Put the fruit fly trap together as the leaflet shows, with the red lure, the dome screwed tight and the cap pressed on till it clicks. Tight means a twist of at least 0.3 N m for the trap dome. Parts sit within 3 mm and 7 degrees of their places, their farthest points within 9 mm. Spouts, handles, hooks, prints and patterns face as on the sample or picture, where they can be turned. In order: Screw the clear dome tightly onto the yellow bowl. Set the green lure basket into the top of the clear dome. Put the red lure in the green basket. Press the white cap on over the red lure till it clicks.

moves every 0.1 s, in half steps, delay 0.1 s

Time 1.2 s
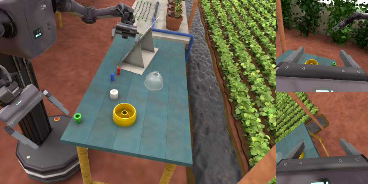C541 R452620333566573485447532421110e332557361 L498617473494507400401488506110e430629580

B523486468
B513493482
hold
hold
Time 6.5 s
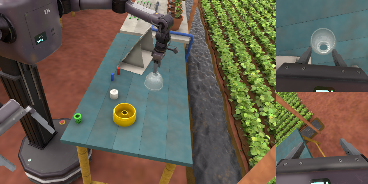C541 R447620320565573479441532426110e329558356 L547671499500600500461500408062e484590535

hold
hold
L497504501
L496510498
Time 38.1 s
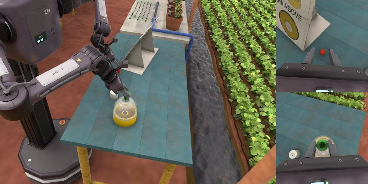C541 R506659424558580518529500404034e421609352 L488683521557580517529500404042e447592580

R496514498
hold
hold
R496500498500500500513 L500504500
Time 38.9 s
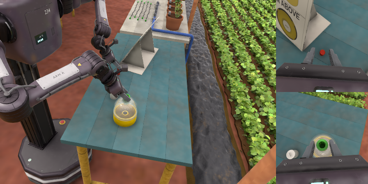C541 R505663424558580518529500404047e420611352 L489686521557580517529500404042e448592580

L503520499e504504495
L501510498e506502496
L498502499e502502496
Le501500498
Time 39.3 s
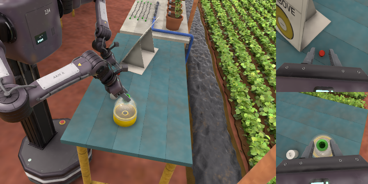C541 R506662424558580518529500404047e420611352 L490690520557580517529500404042e448593579

L498498499500500500472
L498498499
R498498499
hold
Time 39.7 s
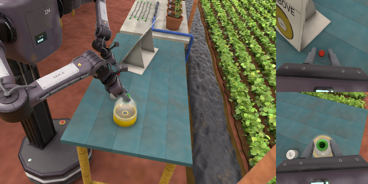C541 R506662424558580518529500404047e420611352 L490690520557580517529500404029e449593579

hold
L496500500500500500494
hold
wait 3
R493490497 L498492499
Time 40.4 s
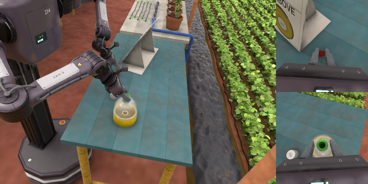C541 R506662424558580518529500404047e420611352 L490690520557580517529500404018e448593579

R487482490500502500533 L500482496500502500500
R479474473500506500500 L503468482500508500500
R471470455500512500500 L506456466500514500500
R465474435501516498500 L512450442502520501500
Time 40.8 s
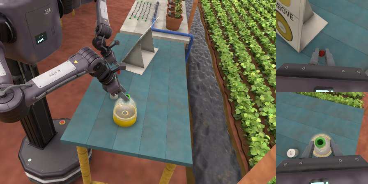C541 R503658420558580516526500403047e418609350 L490685517558580514525499403018e449593579

R463482419500520500500 L517450420503528499500
R461488407500524500500 L521452405501532498500
R462490405500526500500 L518454397500534500500
R461490407500526500500 L513454394500536500500
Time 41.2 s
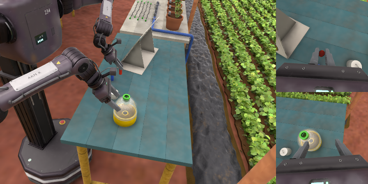C541 R495655402560579506510500400080e407606342 L495674499560580502503500400018e462592569

R462490412500524500500 L508454395500536500500
R468492423500520500500 L505456396500536500500
R474496439500516500500 L502456394498536499500
R484498467500510500500 L502456394498536499500
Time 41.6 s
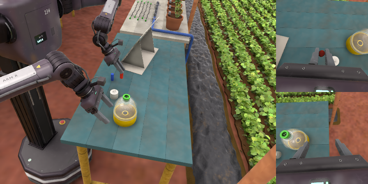C541 R487653384561579496493500400080e393603336 L497665476558581486476500403018e474589556

L502456394500536500500
R500498500 L501456396500536500500e526476444
L502454399498534499500
L501452400498534499500
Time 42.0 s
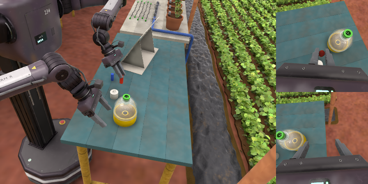C541 R486653381560580494490500401080e389602335 L498655452552580471451500413018e481585543

L499454406500534500500
L499460417500528500500
L500468435498522499500
L498482464497514501500
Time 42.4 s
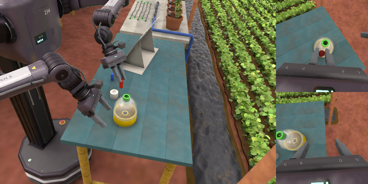C541 R486653380560579494490500401080e389602335 L498646432544580460432501427018e485581532

R498498504
L498498504
hold
hold
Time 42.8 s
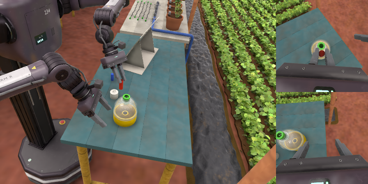C541 R486653381560579494490500401080e389602335 L498644429542580457429500430018e485581530

hold
R499498502
R501498503 L500500504
hold
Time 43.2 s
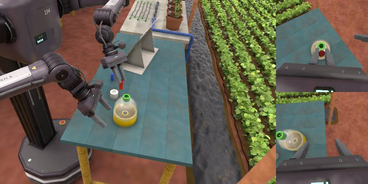C541 R486653381560579494490500401080e389602335 L498645429542580458429500430018e485581530

hold
L497498501
hold
L503498497
L512502488
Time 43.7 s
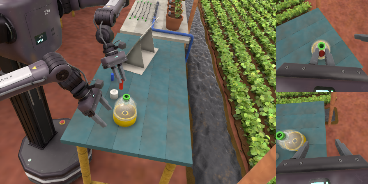C541 R487653381560579494490500401080e389602335 L498645429542580458429500430018e485581531

L520506478
L530510470
L528514471
L515520485
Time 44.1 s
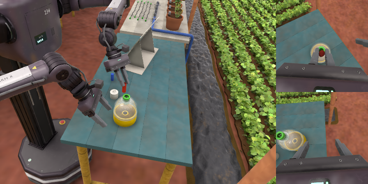C541 R487653381560579494490500401080e390602335 L503646424542581458429500430018e486582526

L503524497e504506491
L499526502
L498528504
L498532504
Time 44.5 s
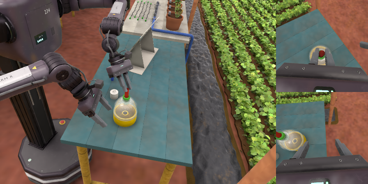C541 R487653381560579494490500400080e389601335 L505652422542580458429500429018e486584524

L499532502
L499528502
L497520503
hold
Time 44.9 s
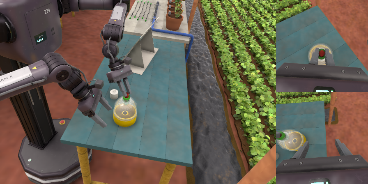C541 R487653381560580494490500401080e389602335 L505659422542581458429500430018e486587524

L498500504
hold
hold
L499500502501500498513
hold
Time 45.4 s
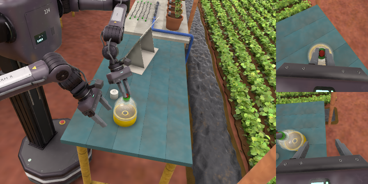C541 R487653381560579494490500401080e389602335 L505660422542580458429500430018e486588525

L497498501500500500500
hold
hold
hold
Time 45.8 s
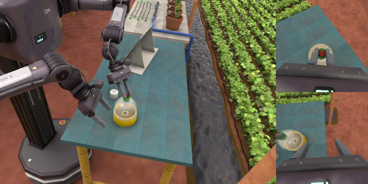C541 R487653381560579494490500401080e389602335 L505660422542580458429500430029e486588524

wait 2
L495492507
L490486513500500500539
L482486527500504500500
L476494542498510499500
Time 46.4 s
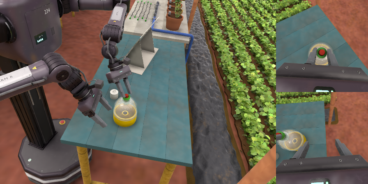C541 R487653381560579494490500401080e389602335 L504659423542580458429500430031e486587525

L470514559498514499500
L466532570500516500500
R498498504 L463544576500518500500
L463550576498520499500
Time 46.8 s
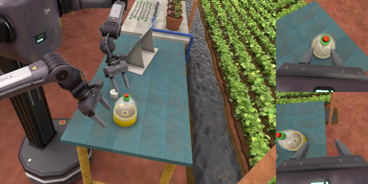C541 R487653381560579494490500400080e389602335 L498662435538580454423500437058e482589540

L464554578498518499500
L464554578500516500500
L465552576500516500500
L469550572498516499500
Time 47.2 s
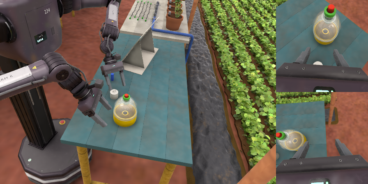C541 R487653381560579494490500400080e389602335 L491673452532580449415500448070e471594560

L473544563498512499500
L476534551500510500500
L486520529
hold
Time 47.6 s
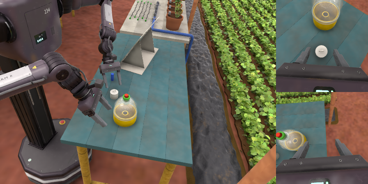C541 R486653381560579494490500400080e389602335 L485683466527579445410500456070e458596573

hold
hold
hold
hold
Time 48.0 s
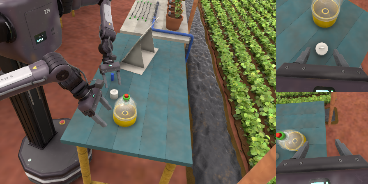C541 R487653381560580494490500400080e389602335 L484684467526579445410500457070e457596573

L497498501
hold
L498498499
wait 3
L499506497
L502518494
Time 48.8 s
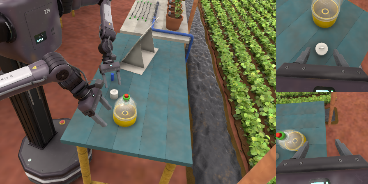C541 R487653381560579494490500401080e389602335 L484684466526579445410500457070e457596573

L505532489
L506542485e531516474
L506542485e530516471
L505536489e524514475
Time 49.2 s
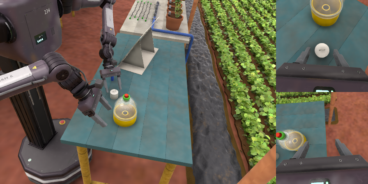C541 R487653381560580494490500401080e390602335 L486692464526580445410500457070e462598569

L501530492
L501524494
L501512498
hold
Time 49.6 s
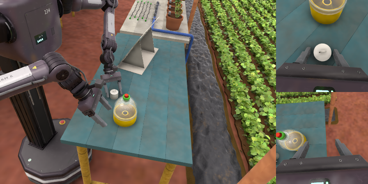C541 R487653381560580494490500400080e389602335 L487698462526580445410500457070e465601565

hold
L497498501500500500472
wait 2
L498500499
hold
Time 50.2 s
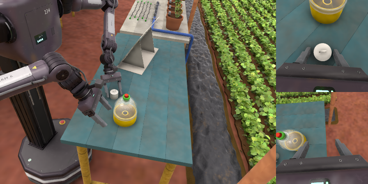C541 R487653381560579494490500401080e389602335 L487698462526580445410500457067e465602565

hold
hold
hold
L499490502
L498480499
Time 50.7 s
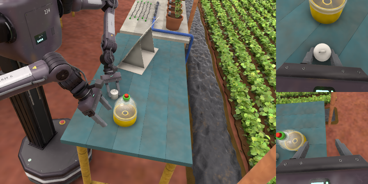C541 R487653381560579494490500401080e389602335 L487698462526579445410500457045e466602565

L499464491499496497500
L503448482499490497500
L509434469500484500500
L510424456502478501500
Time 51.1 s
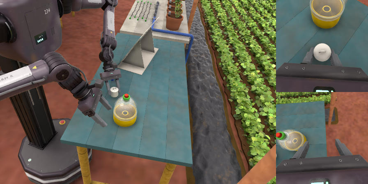C541 R487653381560579494490500401080e389602335 L487691460529579446412501453045e465600566

L511420448502472501500
L513420445500470500500e557476427
L512420442500470500500
L512420442500470500500
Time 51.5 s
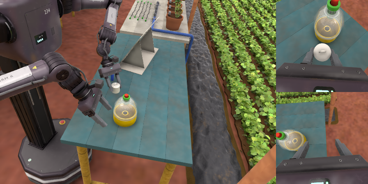C541 R487653381560580494490500401080e390602335 L490674449538579453422500437045e474596555

L512422442500470500500
L509428443500472500500e542458381
L509438449500474500500e526440389
L506450461502478501500e511432409
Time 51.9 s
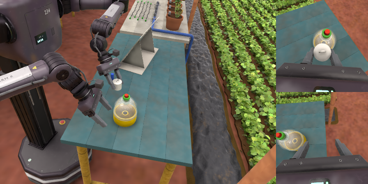C541 R487653381560579494490500401080e390602335 L493657436548579461437500422045e485588531

L502472479500488500500e502458449
L499492497500496500500e500490485
hold
hold
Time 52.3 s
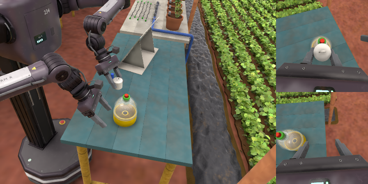C541 R486653380560580494490500401080e389602335 L494650430551579467446501416045e486579519

hold
hold
L508502492e499490497
L522506485e499492491
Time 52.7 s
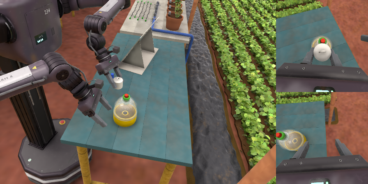C541 R487653381560579494490500401080e389602335 L494650430551579467446500416045e486579519

L536510476e501504494
L545516471
L541520476
L527520483
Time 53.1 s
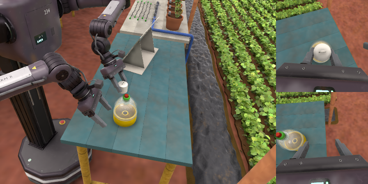C541 R486653381560579494490500401080e389602335 L502653425551579467446500416045e487579516

L511520494
L502522501
L498524504
L498524504
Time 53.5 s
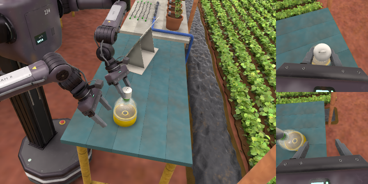C541 R486653381560579494490500401080e389602335 L506658422551579467445501416045e487582515

L499522502500500500507
L497518501
hold
L499502502
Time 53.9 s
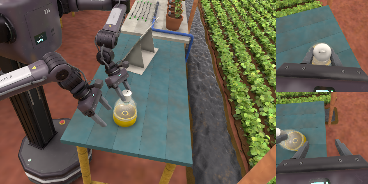C541 R486653381560579494490500401080e389602335 L505663422551579467446501416046e487585514

hold
hold
hold
hold
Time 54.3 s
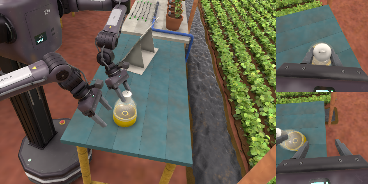C541 R486653381560579494490500400080e389602335 L505664422551579467445500416046e487585514

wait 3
L498498504
hold
hold
L498500504498500499490
L498502504
L498504504500500500500
L499506502
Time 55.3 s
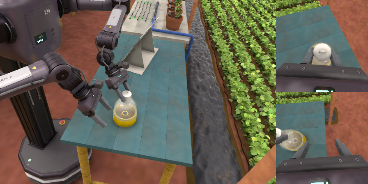C541 R486653381560579494490500401080e389602335 L505664422551579467445500416046e487585515

L499512502
L499518502
L498524504
L498528504
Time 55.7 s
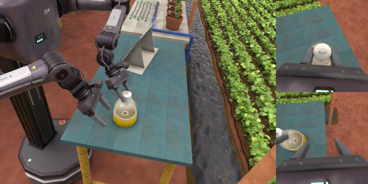C541 R486653381561579494490500401080e390602335 L506664422552578466446500416046e487586515

L501534503
L501538503
L501544503
L501548503
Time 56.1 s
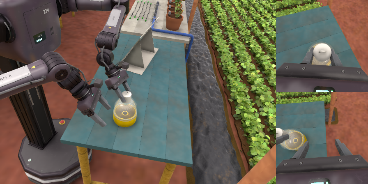C541 R486652381561579494490500400080e390602335 L506664422552578466446500416046e487586515

hold
hold
L500542504
L500536504
